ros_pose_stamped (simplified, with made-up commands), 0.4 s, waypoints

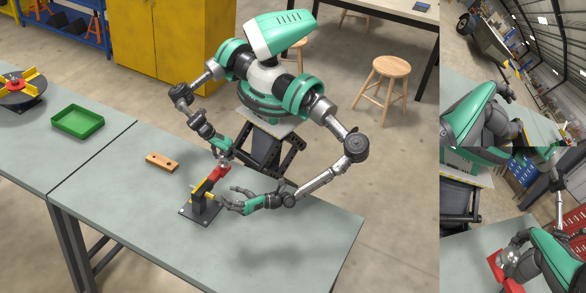R 372 82 171, 0 3 -100, -70 72 2, 37, tips 15 21 124, 24 73 125, 6 72 125, -10 43 56, -22 41 51. L 518 259 192, 24 -97 -1, -97 -24 1, 45, tips 15 -17 124, 24 -76 125, 6 -77 125, -10 -40 66, -21 -39 60. Base. Camera 1394 1057 1482, -53 -52 -66, -71 70 2
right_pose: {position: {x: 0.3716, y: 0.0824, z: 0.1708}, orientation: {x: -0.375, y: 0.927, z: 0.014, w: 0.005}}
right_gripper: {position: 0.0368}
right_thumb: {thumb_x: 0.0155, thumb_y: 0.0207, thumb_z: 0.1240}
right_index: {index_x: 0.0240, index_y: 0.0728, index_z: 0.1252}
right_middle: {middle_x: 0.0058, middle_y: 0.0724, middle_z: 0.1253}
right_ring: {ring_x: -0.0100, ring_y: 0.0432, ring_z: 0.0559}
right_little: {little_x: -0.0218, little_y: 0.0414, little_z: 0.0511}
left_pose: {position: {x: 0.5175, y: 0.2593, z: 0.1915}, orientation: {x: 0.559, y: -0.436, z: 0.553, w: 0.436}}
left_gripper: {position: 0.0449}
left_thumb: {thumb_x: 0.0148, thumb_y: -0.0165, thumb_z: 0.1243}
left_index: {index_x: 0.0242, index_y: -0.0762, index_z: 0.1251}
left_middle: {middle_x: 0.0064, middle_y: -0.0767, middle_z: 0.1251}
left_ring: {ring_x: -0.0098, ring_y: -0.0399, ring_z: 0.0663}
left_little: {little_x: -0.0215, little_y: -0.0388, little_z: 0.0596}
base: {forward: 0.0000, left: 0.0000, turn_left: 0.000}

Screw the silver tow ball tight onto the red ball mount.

right_pose: {position: {x: 0.3715, y: 0.0822, z: 0.1660}, orientation: {x: -0.363, y: 0.932, z: 0.014, w: 0.005}}
right_gripper: {position: 0.0218}
right_thumb: {thumb_x: 0.0172, thumb_y: 0.0508, thumb_z: 0.1142}
right_index: {index_x: 0.0219, index_y: 0.0567, index_z: 0.1213}
right_middle: {middle_x: 0.0061, middle_y: 0.0564, middle_z: 0.1192}
right_ring: {ring_x: -0.0101, ring_y: 0.0431, ring_z: 0.0556}
right_little: {little_x: -0.0213, little_y: 0.0410, little_z: 0.0514}
left_pose: {position: {x: 0.5171, y: 0.2591, z: 0.1918}, orientation: {x: 0.559, y: -0.436, z: 0.554, w: 0.436}}
left_gripper: {position: 0.0447}
left_index: {index_x: 0.0242, index_y: -0.0763, index_z: 0.1251}
left_middle: {middle_x: 0.0067, middle_y: -0.0769, middle_z: 0.1250}
left_ring: {ring_x: -0.0098, ring_y: -0.0399, ring_z: 0.0660}
left_little: {little_x: -0.0213, little_y: -0.0388, little_z: 0.0597}
